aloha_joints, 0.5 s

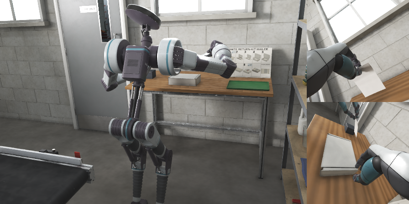R joints 94 37 -50 72 88 -71 -36, 901 -208 964, 4 8 -100, 50 86 9, 25, tips 21 35 153, 30 80 155, 6 81 154. L joints 71 36 -43 106 -25 -48 69, 921 155 1053, 86 -1 -50, -50 0 -86, 0, tips 22 -49 153, 30 -65 155, 6 -66 155. Torso joints 413. Base. Camera -1572 -764 1519, 87 38 -33, 38 -92 -5
[1.243, 0.621, -0.757, 1.846, -0.434, -0.840, 1.203, 0.00, 0.022, -0.049, 0.153, 0.030, -0.065, 0.155, 0.006, -0.066, 0.155, 1.648, 0.654, -0.865, 1.262, 1.528, -1.246, -0.631, 0.21, 0.021, 0.035, 0.153, 0.030, 0.080, 0.155, 0.006, 0.081, 0.154, 0.413, 0.000, 0.000, 0.000]

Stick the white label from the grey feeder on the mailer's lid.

[1.250, 0.459, -0.836, 1.887, -0.514, -0.973, 1.149, 0.00, 0.022, -0.056, 0.151, 0.030, -0.059, 0.152, 0.006, -0.063, 0.153, 1.647, 0.654, -0.865, 1.262, 1.528, -1.245, -0.631, 0.20, 0.021, 0.036, 0.153, 0.030, 0.080, 0.155, 0.006, 0.080, 0.155, 0.413, 0.000, 0.000, 0.000]
